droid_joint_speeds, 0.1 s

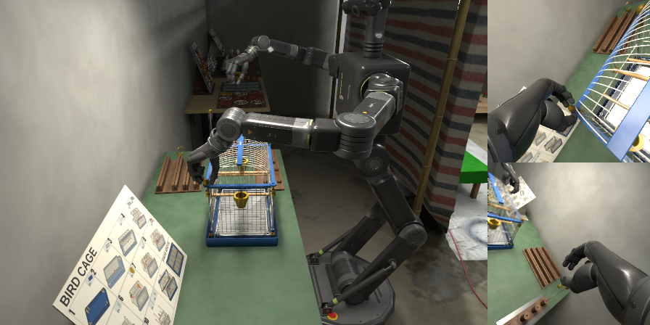R joints 82 75 -66 105 104 -50 -13, 492 -291 375, 26 22 -94, 72 60 35, 17, tips 15 31 124, 24 63 125, 7 63 125, -10 41 65, -21 39 60. L joints 84 62 -81 78 93 -57 -12, 568 380 243, 0 0 -100, -90 43 0, 20, tips 15 -29 124, 24 -64 126, 6 -64 126, -10 -40 66, -21 -39 60. Torso joints 380. Base. Camera 443 1301 752, 1 -90 -44, -100 0 -2

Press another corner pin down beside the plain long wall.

[0.00, 0.00, 0.00, 0.00, 0.00, 0.00, 0.00, 0.82, 0.000, 0.000, 0.000, 0.000, 0.000, 0.000, 0.000, 0.000, 0.000, 0.000, 0.000, 0.000, 0.000, 0.000, 0.000, 0.00, 0.00, 0.00, 0.00, 0.00, 0.00, 0.00, 0.89, 0.000, -0.016, -0.004, 0.000, 0.012, 0.000, 0.000, 0.015, 0.000, 0.000, 0.000, 0.000, 0.000, 0.000, 0.000, 0.000, 0.000, 0.000, 0.00]
